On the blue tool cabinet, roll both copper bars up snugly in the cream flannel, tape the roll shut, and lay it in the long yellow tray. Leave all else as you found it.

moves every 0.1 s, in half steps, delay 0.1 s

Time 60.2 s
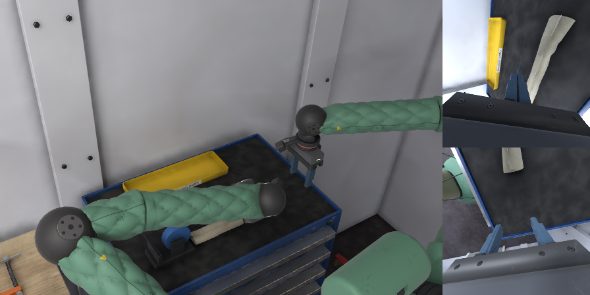C539 R565758540500600500448500585059e691694531 L512759514462568563535573441002e425695421

L506534483502498499500
L505534487
L503528490500500500500
L502522492
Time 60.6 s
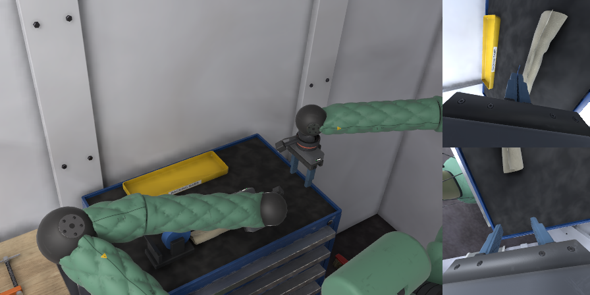C539 R565758540500600500448500585059e691694531 L513766512462568563536573442002e425698424

L505516489e501508511
L508514484
L509512482491500494500
L506516483481500487500
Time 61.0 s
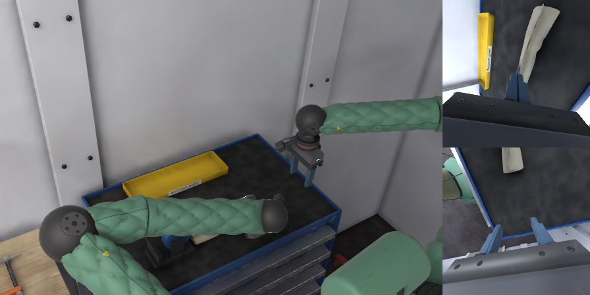C539 R565758540500600500448500585059e691694531 L514770510462568563535573442002e425699425

L503518488474500483500
L503518490470500482500
L504516491468500481500e487526503
L504514493468500481500e488526505
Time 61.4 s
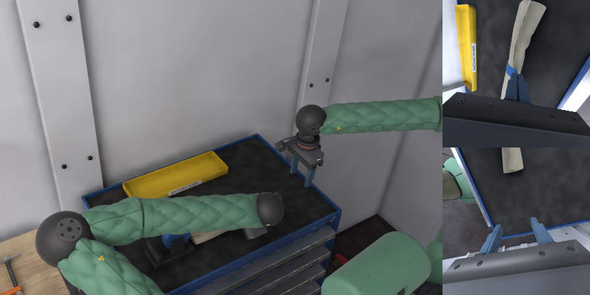C539 R565758540500600500448500585059e690693531 L516775508471582549543557430002e422704425

L500506500468500479500e486530505
L495500503466500479510
L493498504466500479508
L494498507466500479516
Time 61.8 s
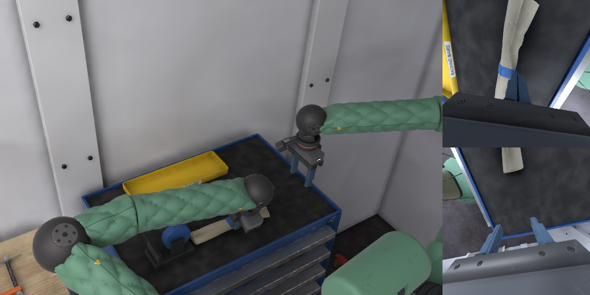C539 R565758540500600500448500586059e691693531 L516777508484595528549532419002e420708425

L494500509466500479500
L494500507468500481518
L498506501480500489500
L501510498
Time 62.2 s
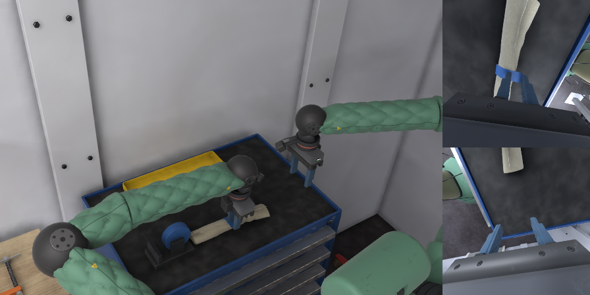C539 R565758540500600500448500585059e691693531 L514777510498600504552504415027e418715428

L502506492
L503502488500500500509
L503502488
L503502490500500500509
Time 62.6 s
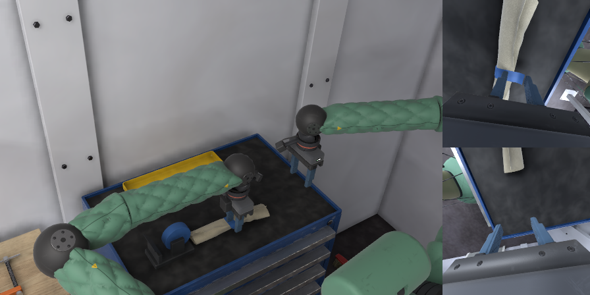C539 R565758540500600500448500585059e691693531 L515778509500600501552501414036e418716429

L502502492
L502498494
L501480496e504492501
L499464496
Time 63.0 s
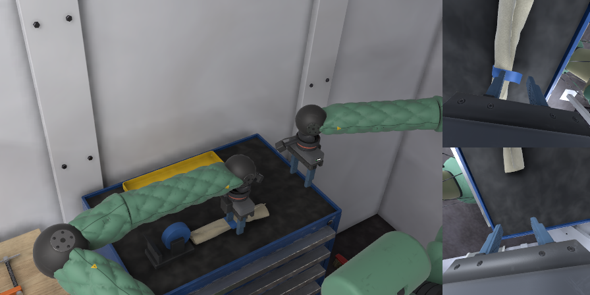C539 R565758540500600500448500585059e691693531 L515778508500600501552501414045e418716428

L499468496
hold
hold
hold
